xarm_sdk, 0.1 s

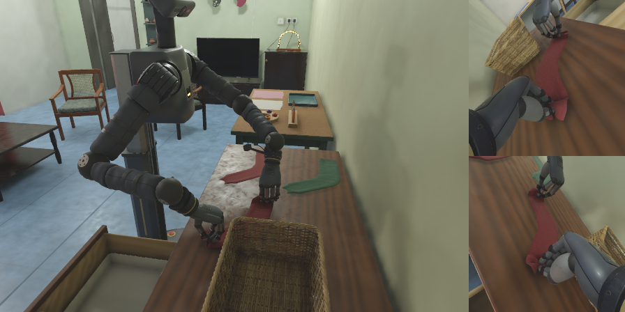R 263 -460 827, 6 -1 -100, 91 41 5, 0, tips 16 29 123, 21 44 123, 4 44 124, -12 47 122, -27 49 109. L 434 -255 826, -1 -3 -100, 18 98 -3, 0, tips 15 -35 126, 22 -48 125, 4 -48 125, -12 -47 122, -27 -49 109. Base. Camera 375 -1182 1445, -5 90 -43, 100 6 0
right.set_servo_cartesian([262.9, -459.6, 827.4, 177.1, 2.1, 114.0])
right.set_gripper_position(0)
right.move_thumb(15.8, 29.5, 123.1)
right.move_index(21.2, 44.4, 123.4)
right.move_middle(4.0, 44.3, 123.8)
right.move_ring(-12.4, 47.5, 122.0)
right.move_little(-27.2, 49.0, 109.5)
left.set_servo_cartesian([433.6, -255.2, 826.3, -178.3, -0.1, 169.8])
left.set_gripper_position(0)
left.move_thumb(15.1, -35.1, 125.5)
left.move_index(21.7, -48.4, 125.0)
left.move_middle(3.5, -47.6, 124.7)
left.move_ring(-12.4, -46.6, 122.0)
left.move_little(-27.1, -49.3, 109.4)
base.move(0.0, 0.0, 0.0)

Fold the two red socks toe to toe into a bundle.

right.set_servo_cartesian([264.0, -452.1, 857.2, 177.0, 2.1, 114.0])
right.move_thumb(15.8, 39.5, 121.1)
right.move_index(20.1, 38.8, 120.8)
right.move_middle(4.1, 42.9, 123.1)
right.move_ring(-12.4, 47.4, 122.0)
right.move_little(-27.1, 49.0, 109.4)
left.set_servo_cartesian([433.9, -248.4, 857.1, -178.1, -0.1, 169.8])
left.move_thumb(16.9, -55.6, 118.8)
left.move_index(20.1, -39.1, 121.5)
left.move_middle(4.0, -44.2, 123.0)
left.move_ring(-12.4, -46.5, 122.0)
left.move_little(-27.0, -49.2, 109.4)
base.move(-0.1, 0.0, 0.0)
